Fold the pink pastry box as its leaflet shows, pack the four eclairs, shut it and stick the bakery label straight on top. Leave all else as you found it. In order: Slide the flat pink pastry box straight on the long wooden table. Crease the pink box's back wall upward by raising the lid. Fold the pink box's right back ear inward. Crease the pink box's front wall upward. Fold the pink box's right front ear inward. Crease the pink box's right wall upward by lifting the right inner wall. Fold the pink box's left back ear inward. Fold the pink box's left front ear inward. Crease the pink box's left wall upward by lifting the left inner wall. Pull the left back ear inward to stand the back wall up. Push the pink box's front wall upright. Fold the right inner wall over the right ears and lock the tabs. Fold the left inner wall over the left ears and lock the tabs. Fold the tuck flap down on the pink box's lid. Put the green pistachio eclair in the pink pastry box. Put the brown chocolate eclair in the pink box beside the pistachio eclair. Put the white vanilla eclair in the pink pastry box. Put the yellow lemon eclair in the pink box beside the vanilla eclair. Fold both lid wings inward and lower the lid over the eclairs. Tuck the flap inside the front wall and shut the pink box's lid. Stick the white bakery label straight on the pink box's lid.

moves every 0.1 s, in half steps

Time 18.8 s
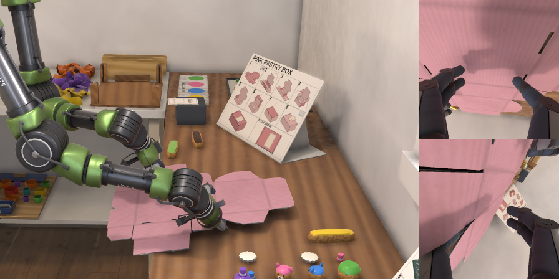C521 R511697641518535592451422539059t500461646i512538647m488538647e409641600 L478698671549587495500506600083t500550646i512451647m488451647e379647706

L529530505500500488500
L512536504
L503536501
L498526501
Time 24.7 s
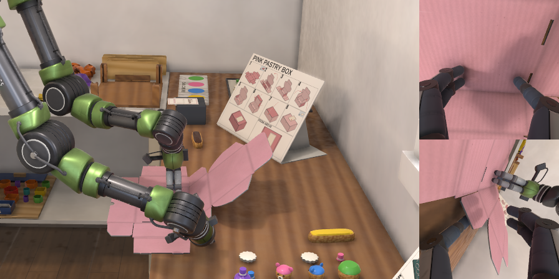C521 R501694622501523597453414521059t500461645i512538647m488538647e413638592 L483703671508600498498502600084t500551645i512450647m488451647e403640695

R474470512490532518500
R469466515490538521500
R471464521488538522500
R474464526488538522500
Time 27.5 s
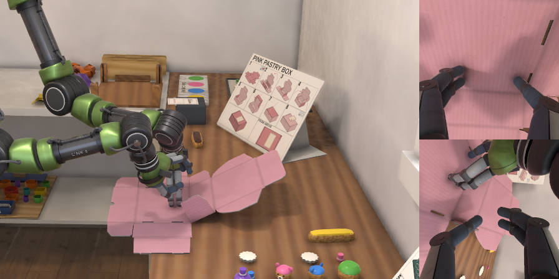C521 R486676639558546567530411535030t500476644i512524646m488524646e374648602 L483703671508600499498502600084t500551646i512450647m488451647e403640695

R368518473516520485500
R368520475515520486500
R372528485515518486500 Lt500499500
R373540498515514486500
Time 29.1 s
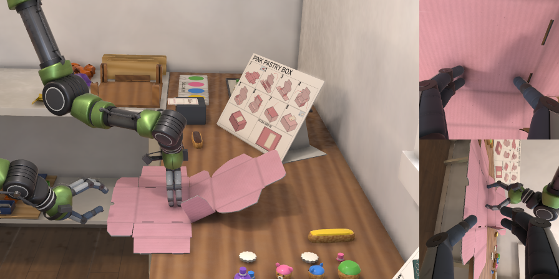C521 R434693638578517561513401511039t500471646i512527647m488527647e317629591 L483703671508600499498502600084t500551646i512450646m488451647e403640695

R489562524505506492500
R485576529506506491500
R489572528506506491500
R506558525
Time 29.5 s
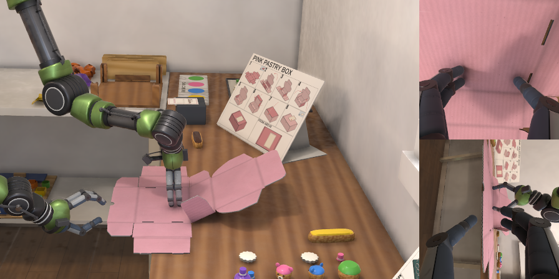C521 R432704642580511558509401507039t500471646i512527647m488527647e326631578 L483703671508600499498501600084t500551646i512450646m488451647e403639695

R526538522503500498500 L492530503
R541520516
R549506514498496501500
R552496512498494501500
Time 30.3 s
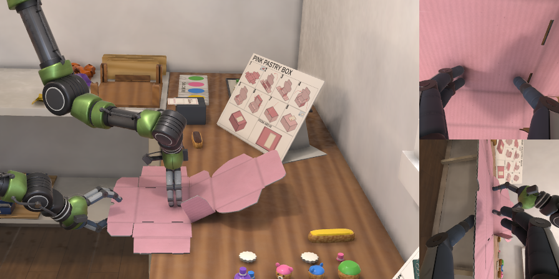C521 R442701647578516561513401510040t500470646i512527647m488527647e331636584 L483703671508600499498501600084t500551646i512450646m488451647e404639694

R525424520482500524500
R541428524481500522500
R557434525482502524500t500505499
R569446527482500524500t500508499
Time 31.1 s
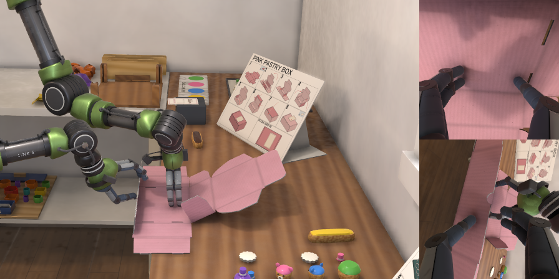C521 R459688652568551553540414531041t500469646i512527647m488527647e348643590 L483703671508600499497502600084t500551646i512450646m488451647e404639694

R582514516480500525500t500508499
R557516511486500519500t500507499 L492530503t500498500
R532510506 Li500495501
Rt500501500
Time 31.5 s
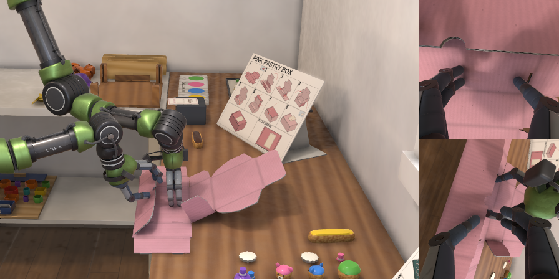C521 R467690653563561549548421537033t500477644i512527647m488527647e362647597 L483703671508600498497502600084t500551645i512450647m488451647e403639695

R501500497502498496500t500499501
R477490486510490486500t500498501 Lt500499501
R458484475517480482500t500492501i500505500m500505500
R450486463520472480500t500483501i500511500m500511500 Li500495500
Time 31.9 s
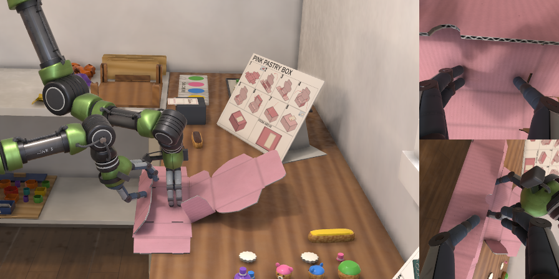C521 R463688651563555555541416536038t500474645i512529647m488529647e357646596 L483703672508600498497502600084t500551645i512450647m488451647e403640695

R455492455520466483500t500481501
R464500452517460486500t500483500 Li500495500
R471504452514458489500t500489499 Lt500499501
R476506451511456491500
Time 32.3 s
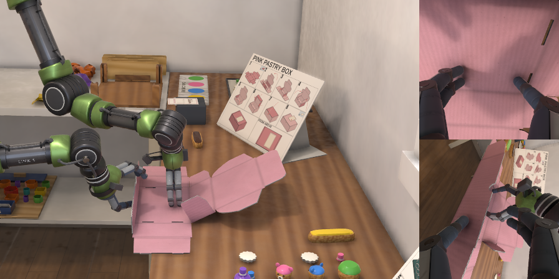C521 R456687644553544573527410535066t500455645i512538647m488538647e347644598 L483703671508600499497501600084t500551645i512450646m488451647e404639695

R476508451511456491500
R476506451512456492500t500501500
R480508451512456492500t500503501 Li500496501
R489510450510456494500t500506501
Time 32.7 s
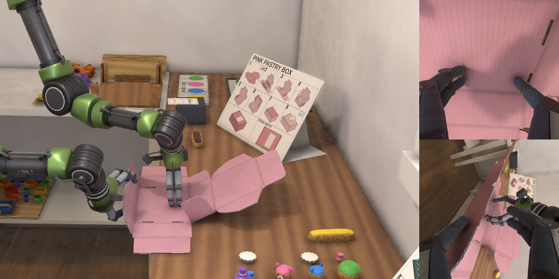C521 R452688636535538586515407534065t500455645i512538647m488538647e349644604 L483703671508600499497501600084t500551645i512450646m488451647e404639694

R497514447508454497500t500506501
R502516447506454498500t500505500 Li500496502
R504518447507454500500
R504518447506454498500
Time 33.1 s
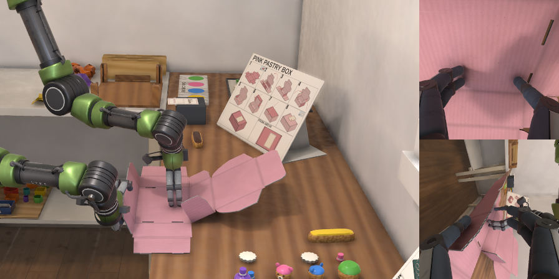C521 R451691628513533593505406533060t500461646i512538647m488538647e361647605 L483703671508600499497502600084t500551645i512450646m488451647e404639695

R503514453506458498500 Lt500499501
R503510467504472500500
hold
Li500495501
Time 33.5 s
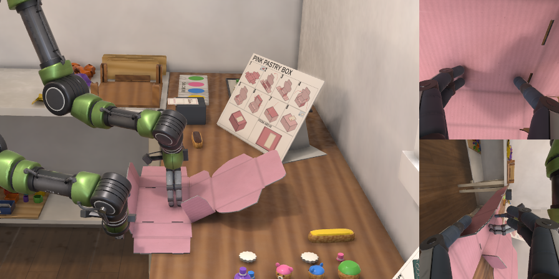C521 R451692623499531595500405531060t500461646i512538647m488538647e371647603 L483703671508600498497502600084t500552646i512450647m488451647e403639695

hold
hold
R528488506494492499500
R555478512490484499500
R577474524485478498500
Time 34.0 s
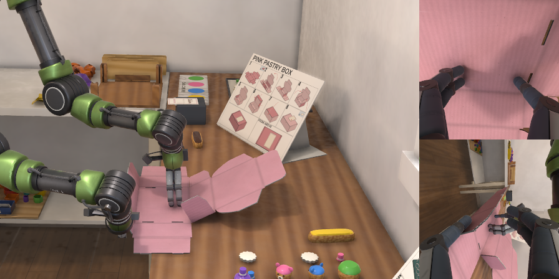C521 R454691623496533594498405533060t500461646i512538647m488538647e375648601 L483703671508600499497502600084t500551646i512450647m488451647e404639695

R580476536480476499500
R571482555479474497500
R556484569478472495500
R535488580478472495500 Li500494501
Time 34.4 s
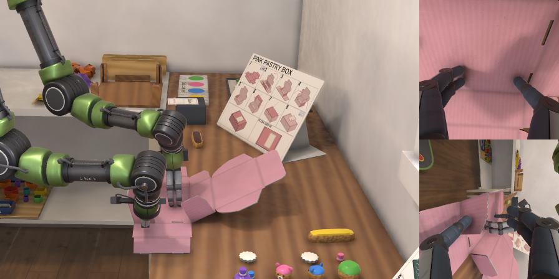C521 R465688630483543589492410542060t500461646i512538647m488538647e388646600 L483703671508600499497502600084t500551646i512450647m488451647e403639695

R512492585480472494500
R488496586482472495500
R469498582484474494500
R453504571487478494500
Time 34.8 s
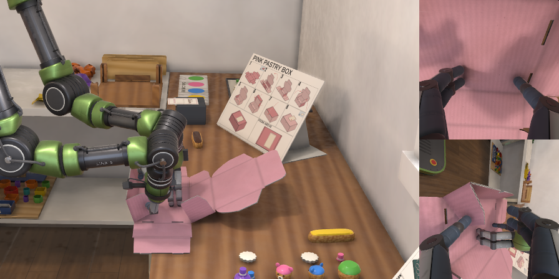C521 R465687643471553580482415550060t500460646i512538647m488538647e392646603 L483703671508600499497502600084t500551646i512450647m488451647e404639695

R443510560490482495500
R454510539493488497500
R474506522t500501500
hold
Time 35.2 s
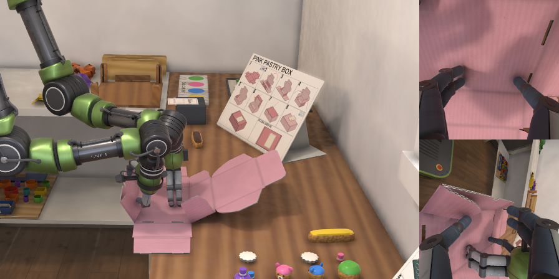C521 R457688651466558575476418552060t500461646i512538647m488538647e387646604 L483703671508600499497502600084t500551646i512450647m488451647e404639694

hold
Li500494500
R504496495501502502500t500505500i500496500m500496500
R524476470505512504500t500504499i500497499m500497499 Lt500499500
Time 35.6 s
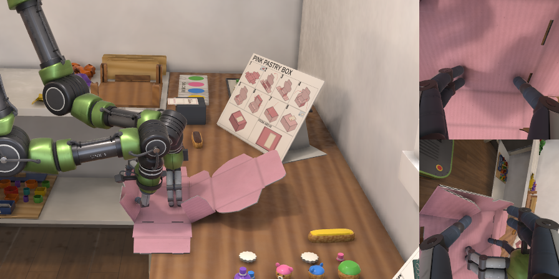C521 R457688651466557575476418552059t500462646i512538647m488538647e387646604 L483703671508600499497501600084t500551646i512450646m488451647e404639694

R545450440509524504500t500510499i500492499m500492499 Lt500499500
R545434407509532504500t500516496i500487497m500487497 Li500495501
R527434386506534501500t500523494i500481496m500481496
R498466378502532496500t500521494i500482496m500482496
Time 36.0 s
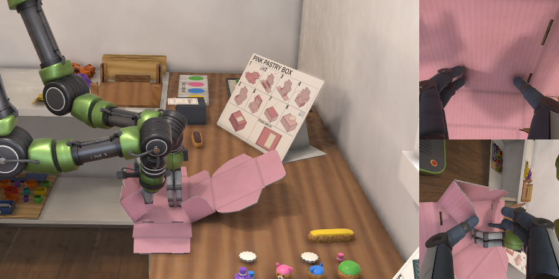C521 R463680639477554581485416551030t500478642i512525644m488525644e388646602 L483703671508600499497501600084t500551645i512449646m488451647e404639694

R476502380499526491500t500516495i500485497m500485497
R462532384499522487500t500492505i500504503m500504503 Lt500499501i500495502
R458546387498520485500t500491506i500506504m500506504
R459558396499518487500t500499503i500500502m500500502
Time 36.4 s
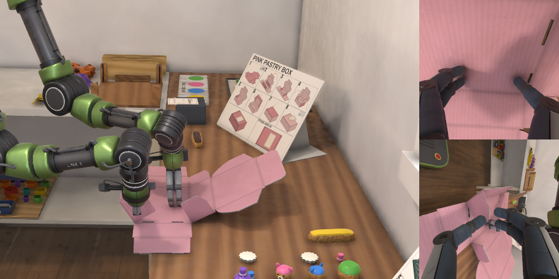C521 R459681620492554583487416553018t500483643i512519645m488519645e378647601 L483703671508600498497502600084t500551645i512450646m488451647e404639695

R462572403497516488500t500498501i500501501m500501501
R467588415498514489500t500506498i500494499m500494499
R471594428499510491500t500495502i500502501m500502501 Lt500499501
R479574452
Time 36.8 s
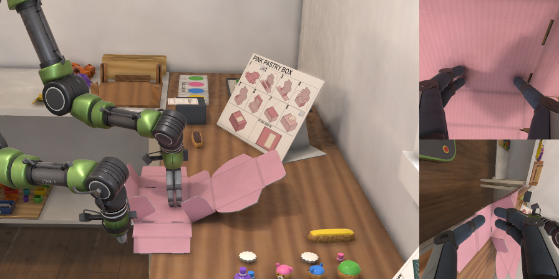C521 R453694605502555584486417555014t500485643i512516645m488516645e371648603 L483703671508600498497502600084t500551645i512450647m488451647e403640695

hold
R497518492497502499500
hold
hold
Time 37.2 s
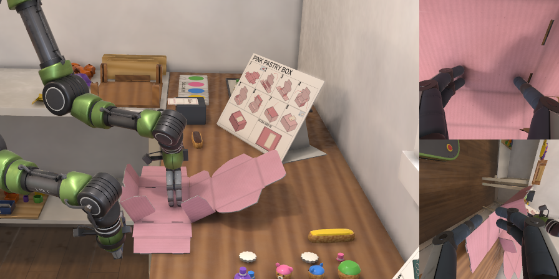C521 R452699602504555583486418555022t500480645i512519646m488519646e371647603 L483703671508600498497502600084t500551645i512450647m488451647e403639695

R501500502
R502514503 Li500494501
R504538507 Lt500498501
R517550508
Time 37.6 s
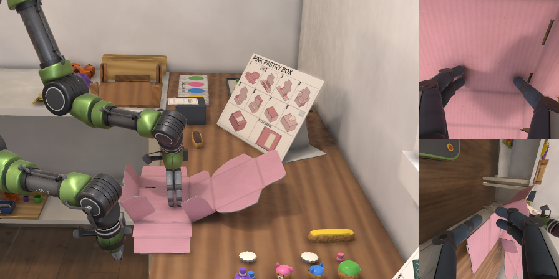C521 R452701602504556583486418555022t500480645i512519646m488519646e371647603 L483703671508600498497502600084t500551645i512450647m488451647e403639695

R536540508501500497500
R556520507500500496500
R567506505500500493500
R560494504
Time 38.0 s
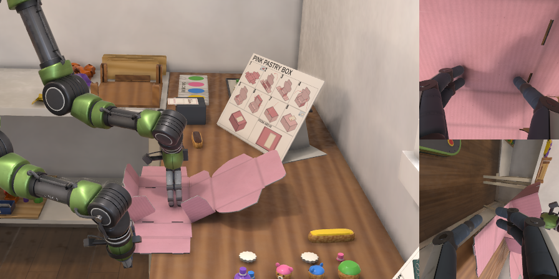C521 R459706603505555583484418555022t500480645i512519646m488519646e376647601 L483703671508600499497502600084t500551646i512450647m488451647e403639695

R540480503498500497500
R518468503494502499500
R507460503493502500500
R509464504493502497500
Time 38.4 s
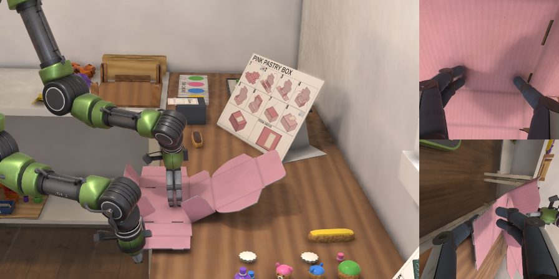C521 R464702603506557582484419557022t500480646i512519646m488519646e378647600 L483703671508600499497502600084t500551646i512450647m488451647e403639695

R524476504493500497500 Li500494500
R537490502494500494500
R547498503494500494500t500501500
R550502504493502493500 Lt500499501
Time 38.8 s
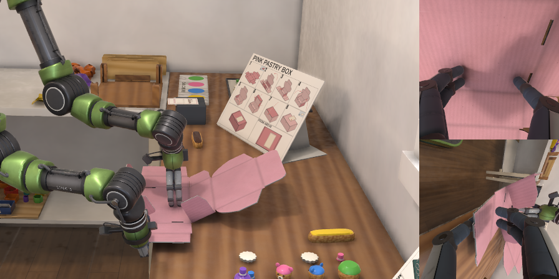C521 R468699603508559580482422560022t500479646i512519646m488519646e380647599 L483703671508600499497501600084t500551646i512450646m488451647e404639694

R554502506490504492500
R554504506488504493500
R555506508486504493500
R546506506485504495500i500496500m500496500
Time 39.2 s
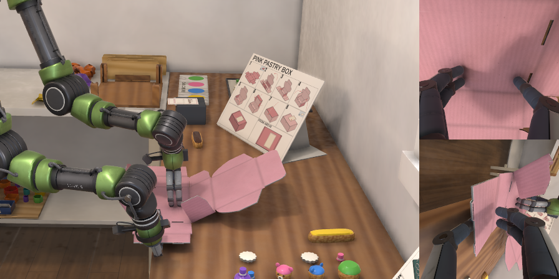C521 R477700604511563576480426564022t500480646i512519646m488519646e385647598 L483703671508600499497501600084t500551646i512450646m488451647e404639694

R529510505485504495500 Li500495502
R515508505489502498500i500495500m500495500
Ri500495500m500495500
Ri500495500m500495500
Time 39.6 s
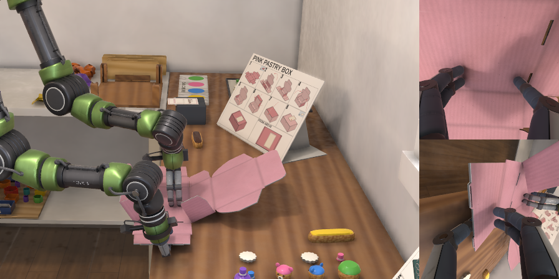C521 R480701605514568572479431569017t500480646i512514646m488514646e386647599 L483703671508600499497501600084t500551646i512450647m488451647e404639694

Ri500495500m500495500 Li500494501
Ri500495500m500495500
Ri500495500m500495500
Ri500495500m500495500
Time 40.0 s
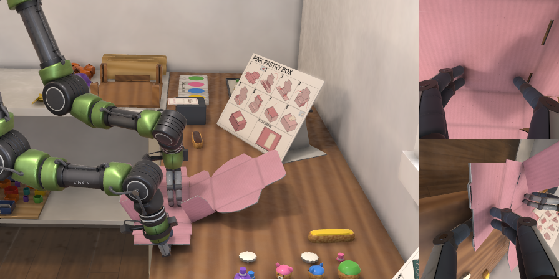C521 R480701605514568572479431570011t500480646i512509647m488509647e386647599 L483703671508600499497502600084t500551646i512450647m488451647e404639695

Ri500495500m500495500
Rt500508497i500495497m500496497 Lt500499500
Rt500516494i500490495m500491495
Rt500522490i500485492m500488493
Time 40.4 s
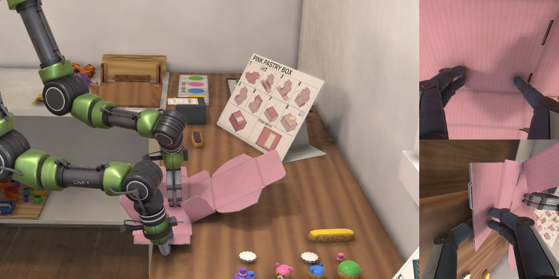C521 R480701605514568572479431569004t500484644i512508647m488503644e386647599 L483703671508600498497502600084t500551645i512450647m488451647e404639695

Rt500517493i500484492
Ri500481491m500490495
Lt500499501
R500502500490502499500
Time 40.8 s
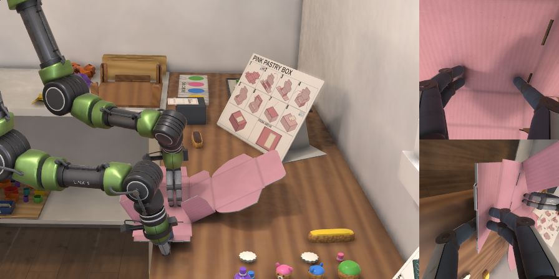C521 R480701605513568572480431569000t500487643i512507647m488501644e386647599 L483703671508600498497502600084t500551645i512450647m488451647e403639695

R499502503476506496500
R499502506462510493500
R497500507456512490500
R497498507453514490500
